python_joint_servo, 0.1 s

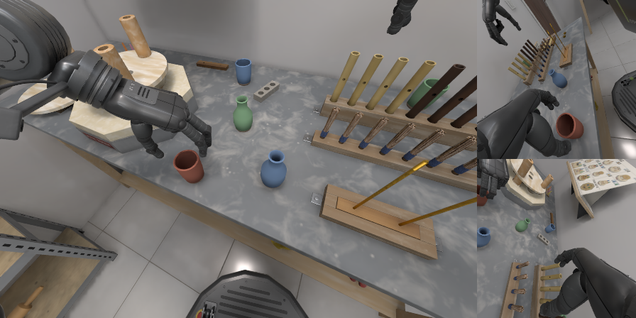R joints 152 49 -91 101 104 -79 7, 535 -178 259, 18 -18 -97, 70 71 0, 83, tips 15 -3 124, 24 96 126, 7 96 126, -10 40 66, -21 39 60. L joints 130 69 -86 124 120 -68 -17, 421 179 103, 0 0 -100, -27 96 0, 71, tips 15 -4 124, 24 -89 125, 6 -90 125, -10 -40 66, -22 -39 60. Torso joints 80. Base. Camera 251 17 359, 54 15 -83, 18 -98 -7
right.servo_j([2.649, 0.848, -1.585, 1.765, 1.815, -1.379, 0.120])
right.gripper.move(0.083)
right.move_thumb(0.015, -0.003, 0.124)
right.move_index(0.024, 0.096, 0.126)
right.move_middle(0.007, 0.096, 0.126)
right.move_ring(-0.010, 0.040, 0.066)
right.move_little(-0.021, 0.039, 0.060)
left.servo_j([2.277, 1.204, -1.508, 2.169, 2.092, -1.195, -0.304])
left.gripper.move(0.071)
left.move_thumb(0.015, -0.004, 0.124)
left.move_index(0.024, -0.089, 0.125)
left.move_middle(0.006, -0.090, 0.125)
left.move_ring(-0.010, -0.040, 0.066)
left.move_little(-0.022, -0.039, 0.060)
torso.move(0.080)
base.move(0.000, 0.000, 0.000)

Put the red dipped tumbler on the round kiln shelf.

right.move_thumb(0.015, -0.002, 0.124)
right.move_index(0.024, 0.095, 0.126)
right.move_middle(0.006, 0.095, 0.126)
left.servo_j([2.238, 1.218, -1.523, 2.191, 2.056, -1.160, -0.315])
left.gripper.move(0.062)
left.move_thumb(0.015, -0.010, 0.124)
left.move_index(0.024, -0.083, 0.125)
left.move_middle(0.006, -0.086, 0.125)
left.move_ring(-0.010, -0.040, 0.065)
left.move_little(-0.021, -0.039, 0.060)
